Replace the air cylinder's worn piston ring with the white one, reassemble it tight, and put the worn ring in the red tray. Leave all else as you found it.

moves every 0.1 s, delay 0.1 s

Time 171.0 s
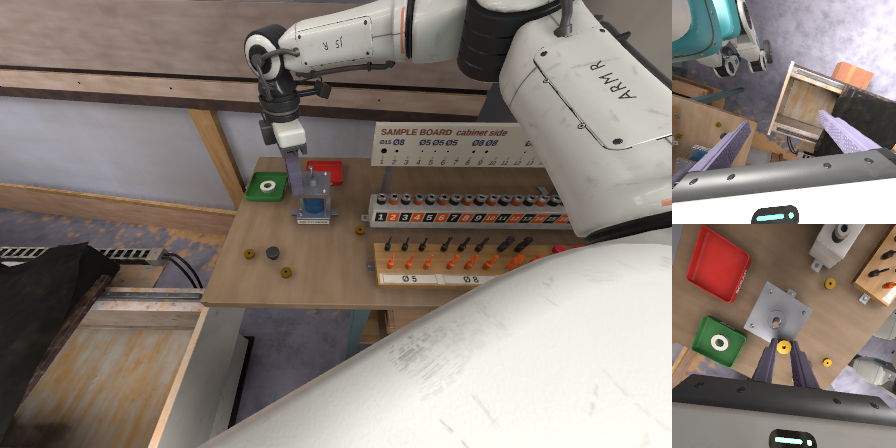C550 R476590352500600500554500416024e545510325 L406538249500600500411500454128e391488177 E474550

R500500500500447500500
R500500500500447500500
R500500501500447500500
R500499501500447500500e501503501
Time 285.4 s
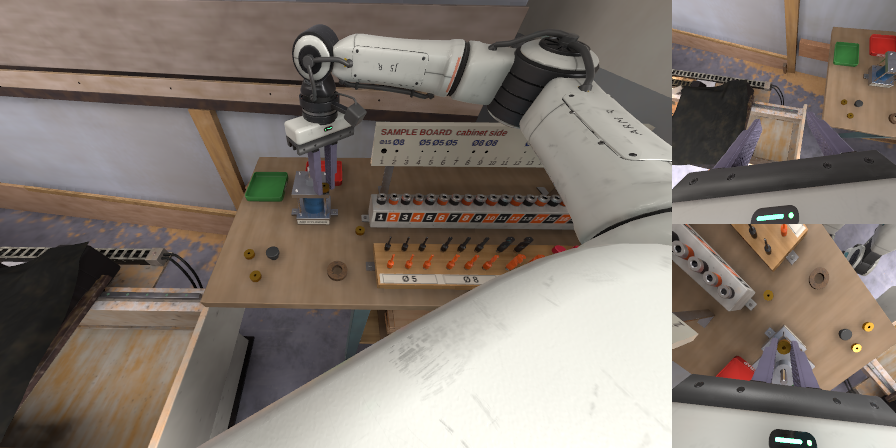C550 R493590352500600500420500440023e565525329 L389542279485587548595500530085e374524189 E474550

R499500500500523500500
R499500500500543500500e498495500
R499501500500552500500
R499501500501554500500
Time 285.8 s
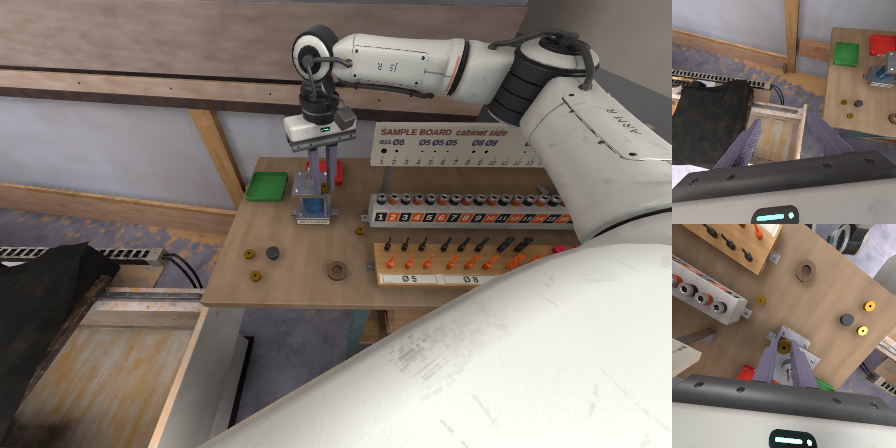C550 R493590352500600500402500480023e564524329 L389543279485587548595500530085e374524189 E474550

R499501500500555500500
R499501500500555500500
R499501500500554500500
R499501500500554500500e500495499
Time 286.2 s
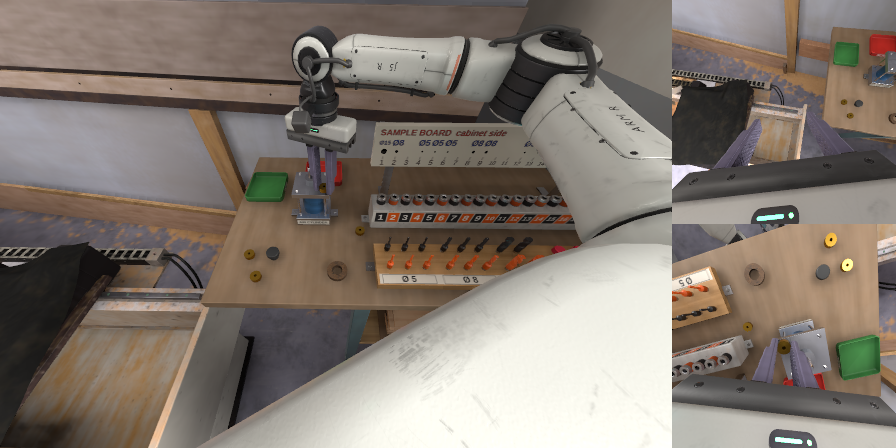C550 R493590352500600500419500558023e564524329 L389543279485587548595500530085e374525189 E474550

R500501500500555500500
R500501500500555500500
R500501500500554500500
R500501500500554500500
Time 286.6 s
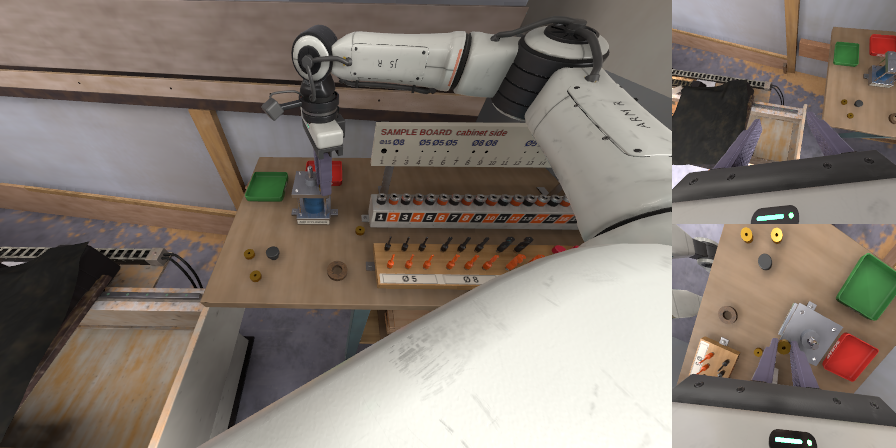C550 R493590352500600500487500599023e564522328 L389542279485587548595500530085e374524189 E474550

R500501500500555500500e500494499
R500501500500555500500
R499502500500554500500
R500502500500554500500
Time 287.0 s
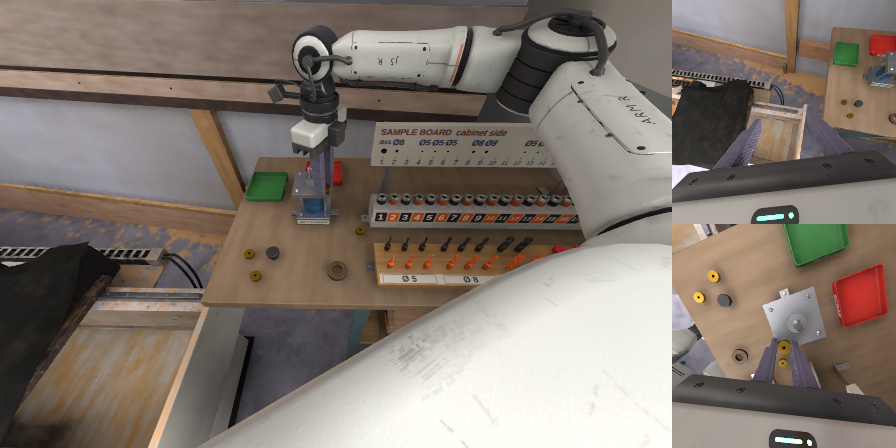C550 R493590352500600500564500577023e564520328 L389542279485587548595500530085e374524189 E474550

R500502500500554500500
R500502499500555500500
R499502499500555500500
R499502499500554500500e498494499
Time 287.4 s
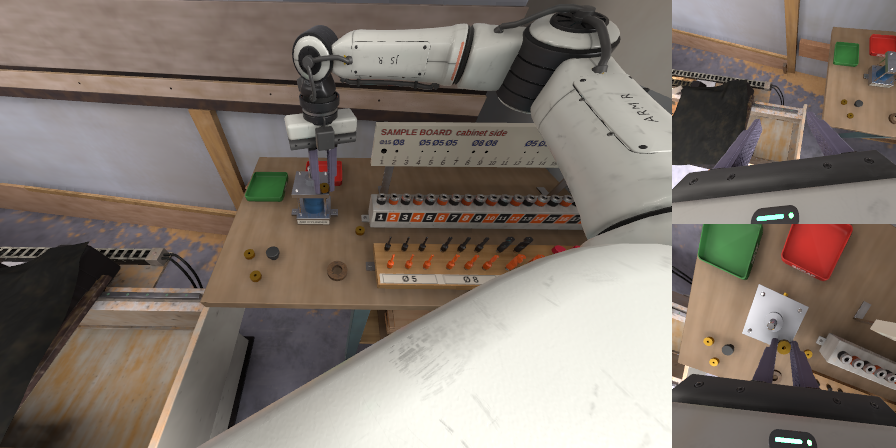C550 R493590352500600500600500505023e564519328 L389542279485587548595500530085e374524189 E474550

R499502499500554500500
R499502499500554500500
R499502499500554500500
R499502500500551500500
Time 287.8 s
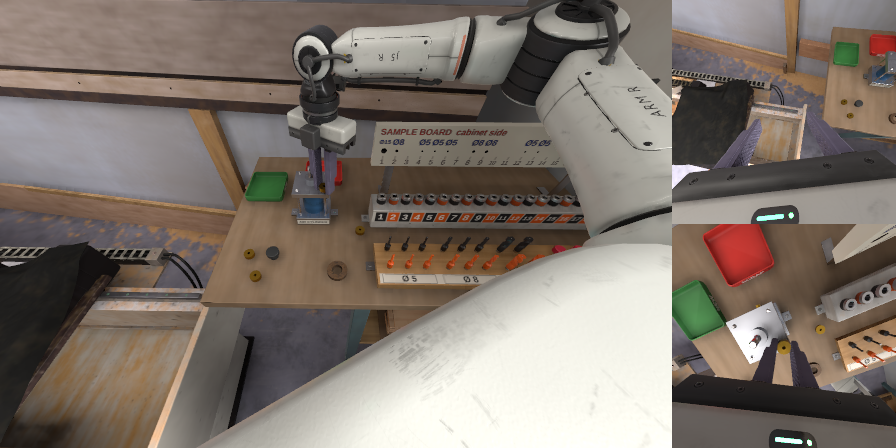C550 R493590352500600500572500430023e564517327 L389542279485587548595500530085e374524189 E474550

R499502500500532500500
R499502500500511500500
hold
hold
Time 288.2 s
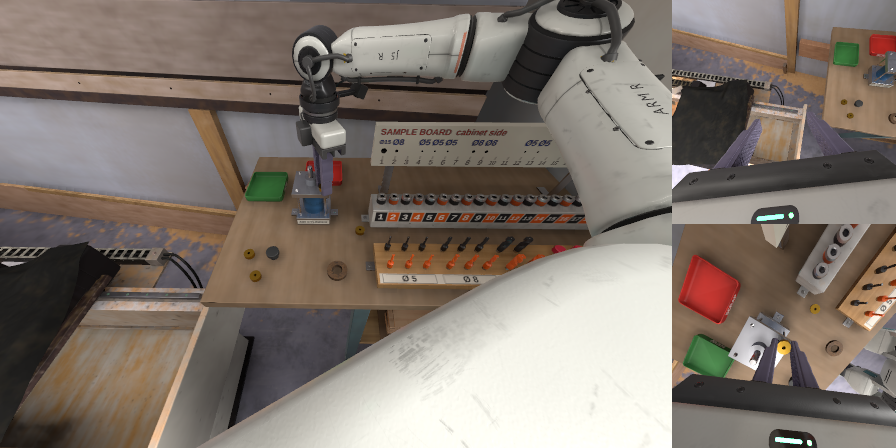C550 R493590352500600500540500408023e564516327 L389542279485587548595500530085e374524189 E474550

R499502500500500500511
hold
hold
hold
hold
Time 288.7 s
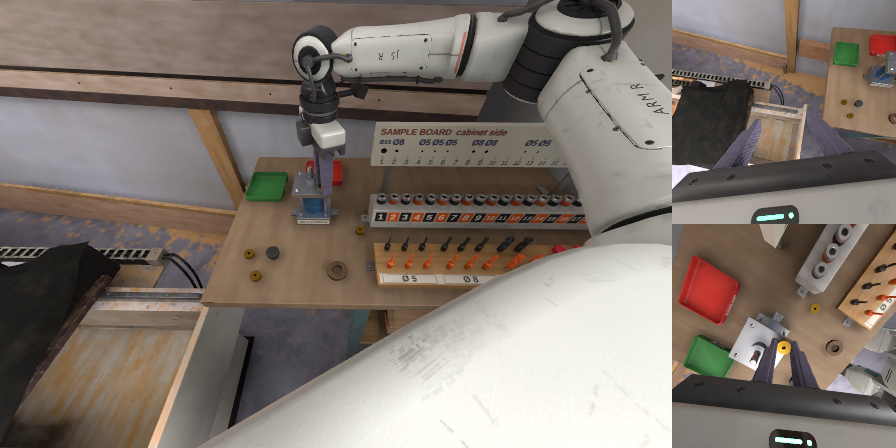C550 R493590352500600500539500408034e564517327 L389542279485587548595500530085e374524189 E474550

hold
R500500500500487500500
R500500500500465500500
R500500500500451500500
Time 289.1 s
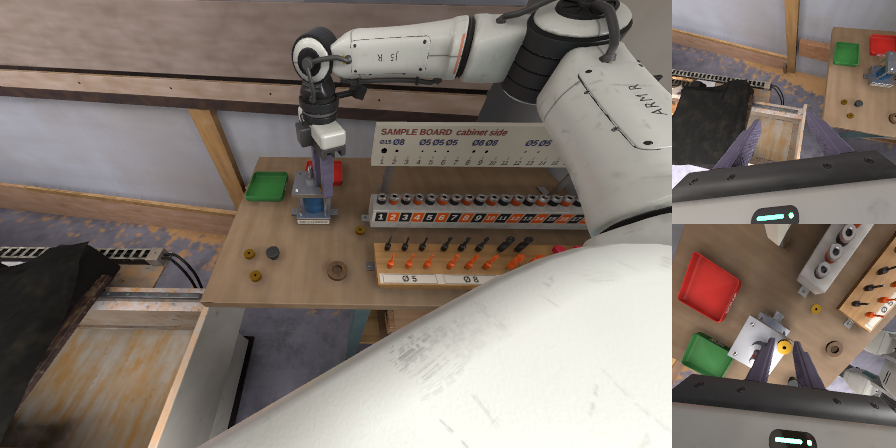C550 R493591352500600500553500415034e564517327 L389542279485587548595500530085e374524189 E474550

R500499500500446500500e500500500
R500500500500445500500
R500500500500446500500
R500500500500446500500
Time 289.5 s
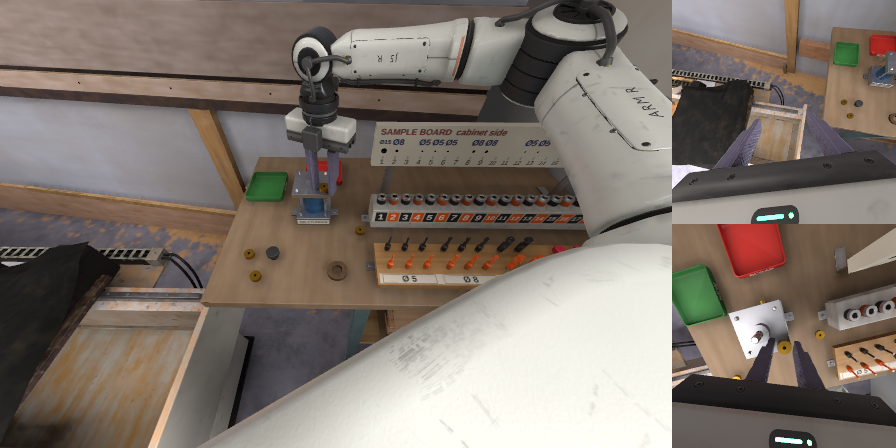C550 R493591352500600500598500480034e564519328 L389542279485587548595500530085e374524189 E474550

R500499500500445500500
R501500500500445500500
R500500500500446500500
R500500500500446500500
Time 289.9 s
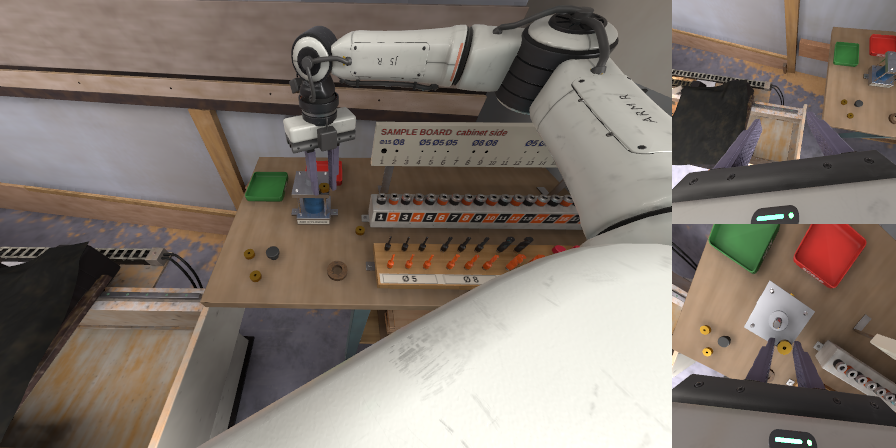C550 R493591352500600500581500558034e564521328 L389542279485587548595500530085e374524189 E474550

R500500500500446500500e500500500
R500500500500446500500
R500499500500445500500
R500500500500445500500
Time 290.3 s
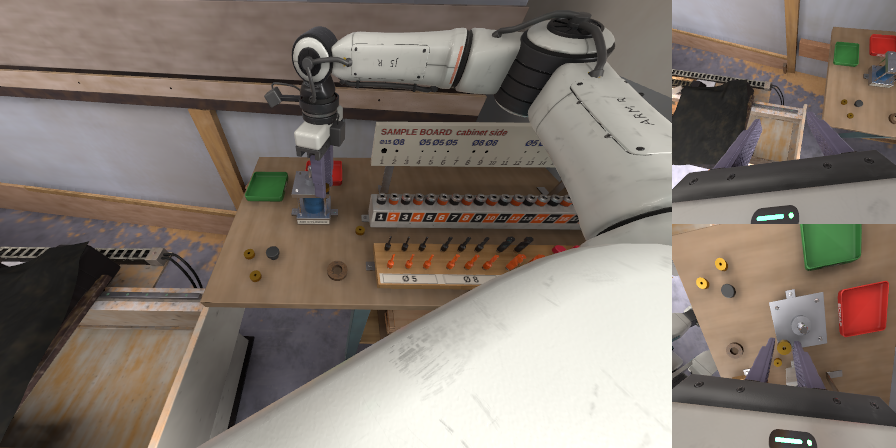C550 R493590351500600500513500599034e564522328 L389542279485587548595500530085e374524189 E474550

R500500500500446500500
R500500500500446500500
R500500500500446499500
R500500500500446499500e499500500
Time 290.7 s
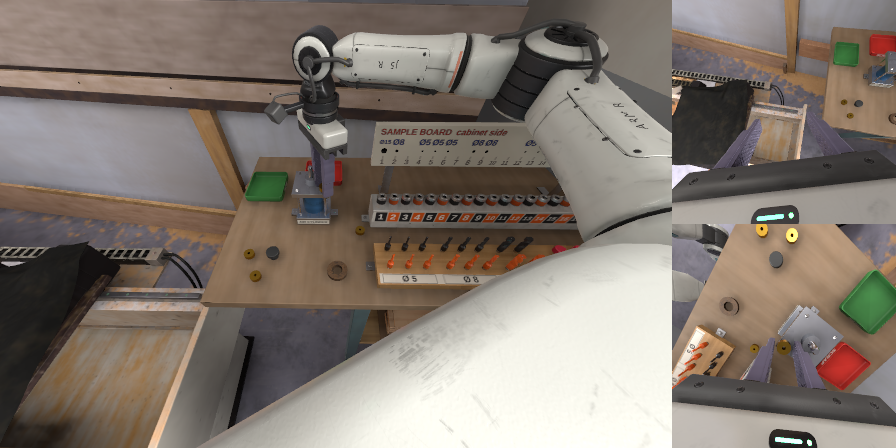C550 R493590352500600500436500577034e565524328 L389542279485587548595500530085e374524189 E474550

R500500500499445500500
R500500500499445500500
R500500500500446500500
R500500500500446500500
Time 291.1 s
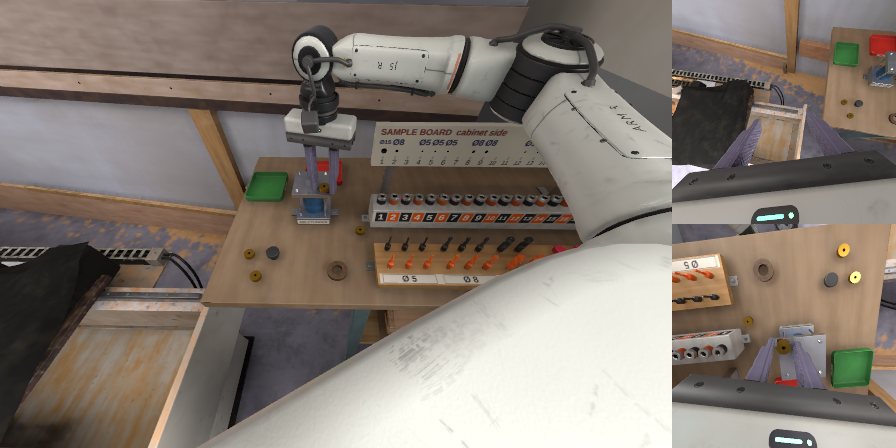C550 R493590352500600500400500505034e564525329 L389542279485587548595500530085e374524189 E474550

R500499500500446500500
R500500500500458500500
R500500500500480500500e499497500
R500500500500495500500
